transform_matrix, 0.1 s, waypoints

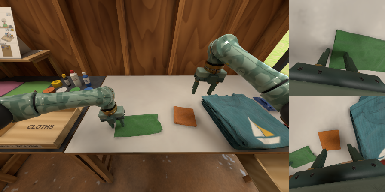R 588 -289 995, 0 1 -100, -9 -100 -1, 66. L 501 143 835, 1 -11 -99, 8 -99 11, 45. Base. Head 0 40. Camera 180 0 1312, 76 0 -65, 0 -100 0
right matrix: 0.996 -0.090 0.003 0.588 -0.090 -0.996 0.006 -0.289 0.002 -0.006 -1.000 0.995; gripper: 0.066
left matrix: 0.996 0.084 0.013 0.501 0.085 -0.991 -0.108 0.143 0.004 0.108 -0.994 0.835; gripper: 0.045
base: 0.000 0.000 0.000
head: -0.001 0.701

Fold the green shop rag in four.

right matrix: 0.996 -0.087 0.002 0.589 -0.087 -0.996 0.007 -0.289 0.002 -0.007 -1.000 0.994
left matrix: 0.996 0.085 0.014 0.500 0.086 -0.990 -0.109 0.143 0.005 0.109 -0.994 0.827; gripper: 0.041
base: 0.000 0.000 0.001
head: -0.001 0.708
